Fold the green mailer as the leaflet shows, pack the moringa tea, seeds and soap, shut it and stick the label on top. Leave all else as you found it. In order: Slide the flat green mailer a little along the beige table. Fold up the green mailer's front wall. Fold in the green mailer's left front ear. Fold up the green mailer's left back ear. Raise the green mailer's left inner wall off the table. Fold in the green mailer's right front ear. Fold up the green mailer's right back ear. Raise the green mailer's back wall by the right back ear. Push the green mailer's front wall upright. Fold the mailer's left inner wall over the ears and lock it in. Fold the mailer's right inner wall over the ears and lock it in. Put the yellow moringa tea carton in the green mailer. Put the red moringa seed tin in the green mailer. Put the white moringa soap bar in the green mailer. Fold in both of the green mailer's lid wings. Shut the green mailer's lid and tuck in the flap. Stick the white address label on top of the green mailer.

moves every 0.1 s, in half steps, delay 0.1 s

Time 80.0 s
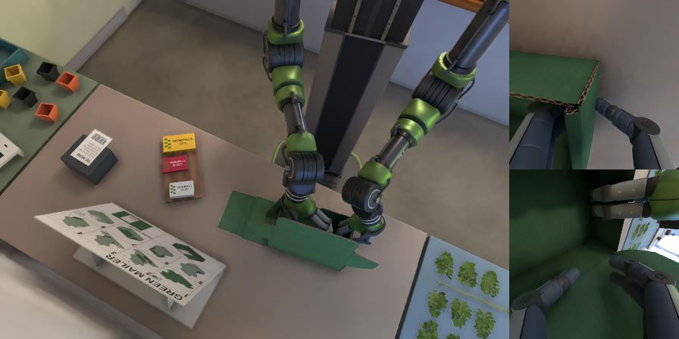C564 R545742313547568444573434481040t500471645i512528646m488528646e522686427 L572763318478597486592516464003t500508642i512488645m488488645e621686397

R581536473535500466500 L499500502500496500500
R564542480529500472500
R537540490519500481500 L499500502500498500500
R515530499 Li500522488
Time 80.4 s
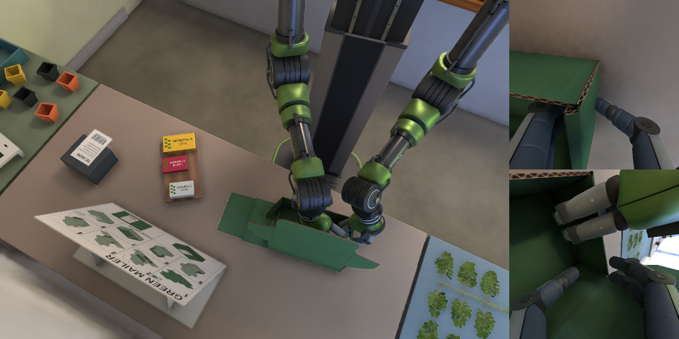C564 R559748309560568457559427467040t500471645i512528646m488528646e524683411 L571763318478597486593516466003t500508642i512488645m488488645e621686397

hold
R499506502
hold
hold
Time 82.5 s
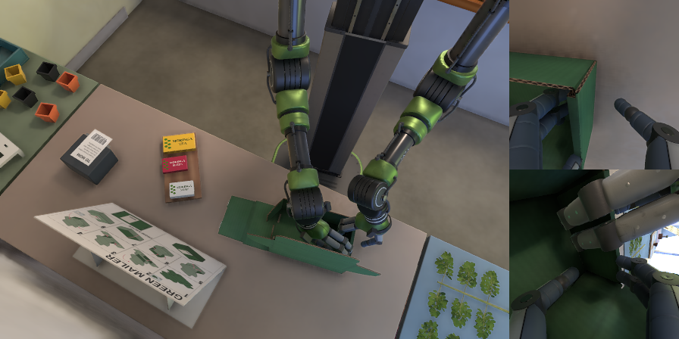C564 R560754308565564458554423466049t500471645i512537647m488537648e524682407 L574757317478596486593516466053t500536645i512466647m488466647e623687398

Ri500468492m500468492 L516430502
Ri500467491m500467491 L528468504
Ri500467491m500467491 L526504505
Ri500467491m500467491 L516522502
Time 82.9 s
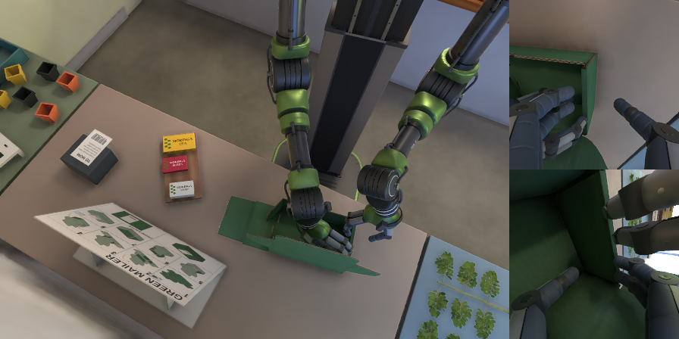C564 R560754307565563458554423467046t500471645i512534647m488534647e524682407 L577745318478596486593517466052t500535645i512466647m488466647e624687400

Ri500467490m500467490 L506528500
Ri500467490m500466490 L501528498
Ri500467489 L499524497
Ri500467489m500466489 L499526497
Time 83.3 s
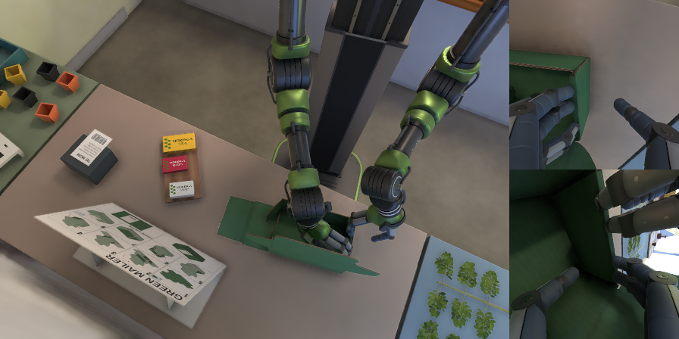C564 R560753307565563458554422467043t500471645i512531647m488532647e524682407 L579748318477596486593517466053t500535645i512464646m488466647e625687401

Ri500467489m500466489 Li500504500
R495532513m500466489 L503512499i500506500
R502512511i500467488m500466489 L503492499i500506500m500504500
R507490509i500467488m500466489 L503476499i500506499
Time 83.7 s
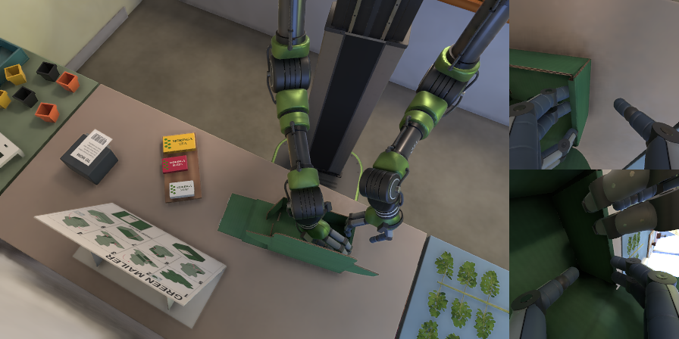C564 R560753307565563458553422467042t500471645i512530647m488530647e524682407 L578750318477596486593517466056t500535645i512463647m488463647e625687401

R507476509m500468489 L501462496i500506499m500505500
R503470510m500475491 L501454498i500506499m500505500
R501478509504500506500i500486493m500485495 L500466500m500502500
Ri500496498m500496500 L499480502i500501500m500499500
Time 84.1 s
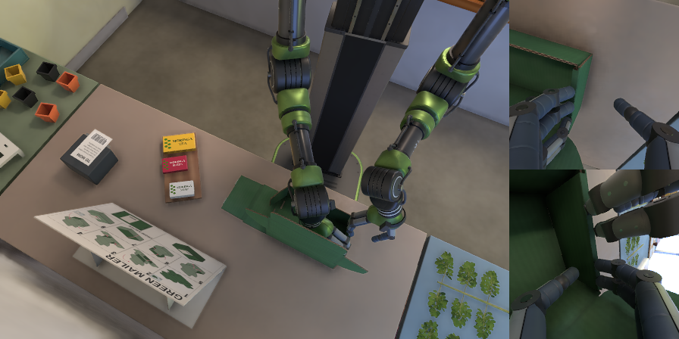C564 R561749308563566459555425465018t500471645i512506640m488505639e524683408 L579746318478596486593517466051t500535645i512467646m488467647e625687402

Ri500511505m500505504 Li500498500m500499500
Ri500523509m500521508 Li500497500m500499500
Ri500524508m500524508
Ri500517504m500520505
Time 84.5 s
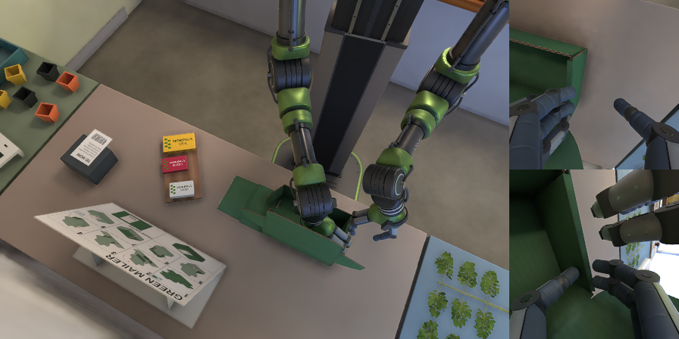C564 R561747308562567460556426464021t500471645i512511642m488507641e525683409 L579743318478596486593517466051t500535645i512468646m488467647e625687402

Rm500512502
hold
R499500504 L501500503
hold
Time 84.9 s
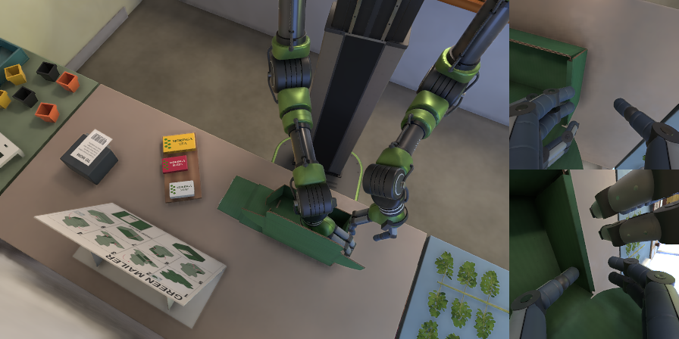C564 R561747308562567460556426464039t500471645i512527646m488527646e525683409 L579743318478596486593517466052t500535645i512466646m488466647e625687402

hold
hold
R471486522502498505500t500496500i500505500m500505500 L478498509496508492500t500496500i500504500m500504500
R445472542507498511500t500487500i500513500m500513500 L454496516495516485500t500495500m500505500
R422462559509498516500t500486500i500515500m500514500 L435494522492520480500i500504500m500505500
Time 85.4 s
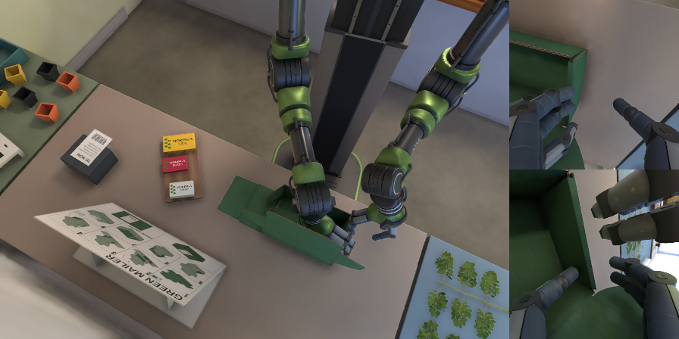C564 R559746310562568461558427463044t500469646i512530646m488530647e524683410 L577743318479597486592514464048t500533645i512468646m488468647e625687402

R414458565509498516500i500511500 L433498523492522480500t500495500i500504500m500505500
R413462567509496516500 L452526517495516485500t500495500i500504500m500505500
R411468566511496517500 L473556510t500495500i500504500m500505500
R411478566510496519500 L490580503t500496500i500504500m500505500
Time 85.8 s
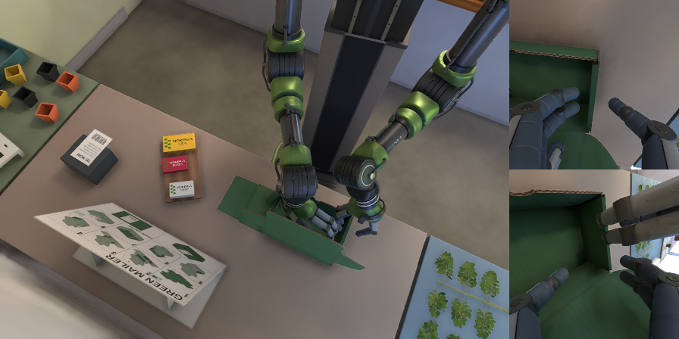C564 R544740320556576465565434461069t500457646i512543646m488542647e522685418 L568745321488598484589503454037t500527645i512473646m488474647e622687398

R410488568510496519500 L499584502t500496500i500504500m500505500
R408498569510496519500 L504560501t500496500i500504500m500505500
R408502569510498519500 L501532503t500496500i500504500m500505500
R408504567510498519500 L501510503t500496500i500504501m500505500
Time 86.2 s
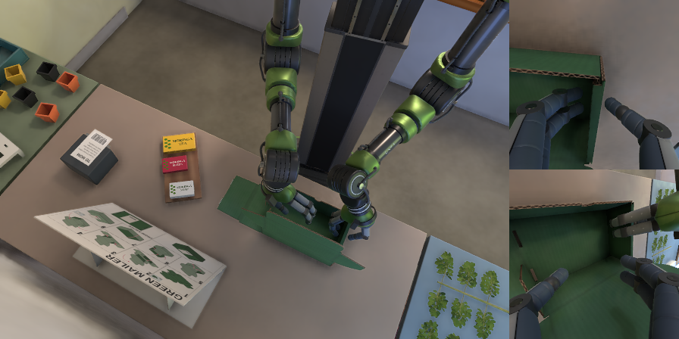C564 R529738331548583471572444459069t500456645i512543646m488542646e520686426 L567757321488598484589503454027t500522645i512477646m488480647e620686397

R409506566510498519500 Lt500496500i500504501m500505500
R409508561509496516500 Lt500496500i500504500m500505500
R410512557511496517500 Lt500496500i500506500m500505500
R409516553510496519500 Lt500496500i500506500m500505500
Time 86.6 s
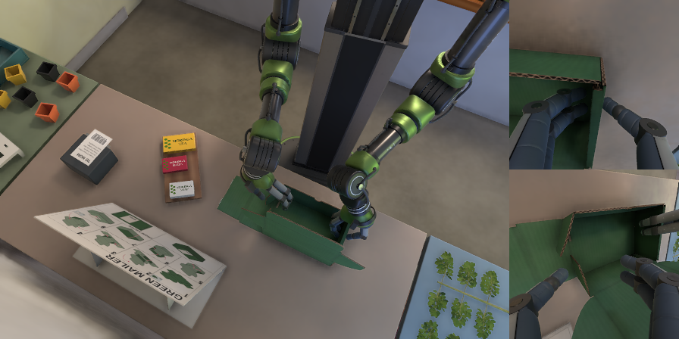C564 R513739342540588477577453457069t500456645i512543646m488542646e520687432 L567758321488598484589503454017t500517645i512482647m488486647e620686397

R413520550510496519500 Lt500496500i500505500m500505500
R420534546510496519500 Lt500496500i500506500m500505500
R432550537510496519500 Lt500498500i500506500m500501500
R455570514509492518500 L504504499500496500500t500501500i500506500
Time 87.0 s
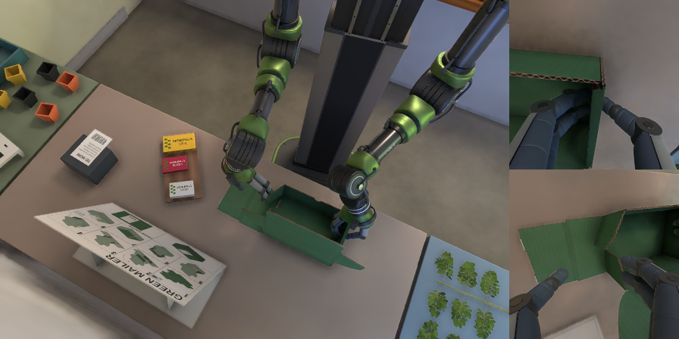C564 R498744350532593483582464456069t500456645i512543646m488542646e520687435 L567758321488598484589503454008t500514646i512488647m488489647e620686397

R478580490509488518500 L508506494500490500500t500494498i500504498m500506498
R492560470506486513500 L512506491500486500500t500482491i500512493m500516493
R497534459504486508500 L512504491500486500500t500471483i500520489m500523488
R499510453501486504500 L512504491500486500500t500469481i500523488m500526486
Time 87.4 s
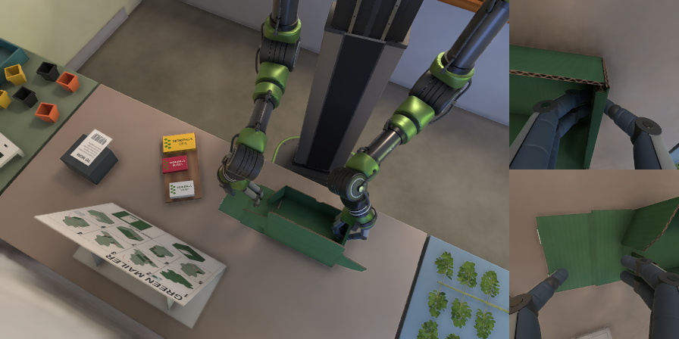C564 R494755349525596489588473460069t500456645i512543646m488542646e519687431 L568758320489598483591503458004t500512644i512491646m488491647e619686396

R499502455499486502500 L511502493500486500500t500471482
R499498455499486502500 L511502493500486500500i500523488m500526486
R500498458500486500500 L511502493498486499500
R501498468
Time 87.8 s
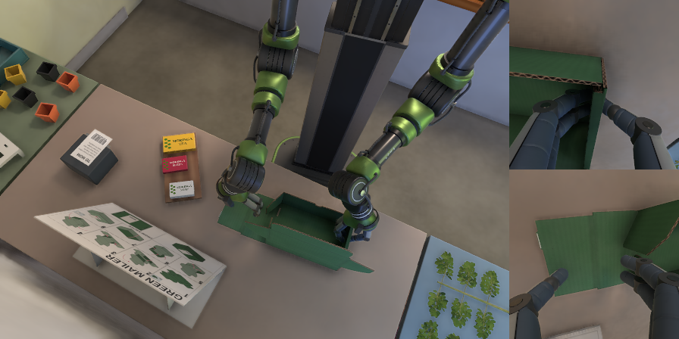C564 R493756341524597492591474468069t500456645i512543646m488542646e518686424 L570758319490598482594503466003t500511644i512491646m488491646e619686395

hold
L504502501500498500500
hold
hold
